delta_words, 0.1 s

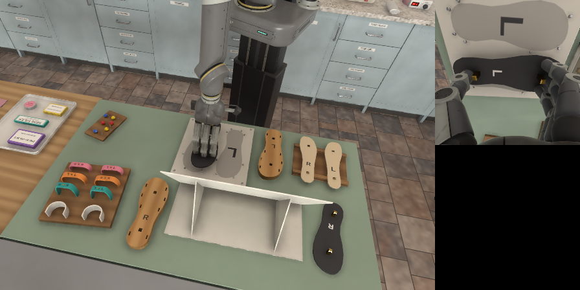R 11 771 728, 0 100 0, -18 0 -98, 139, tips 0 -79 176, 30 73 179, 0 83 177, -30 73 179. Base. Camera 847, 4 75 66, 100 -6 0

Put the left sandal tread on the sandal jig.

R right 53 down 3 near 14 tipaway 0 close 15t500508502i500500500m500487502r500500500 B500500500
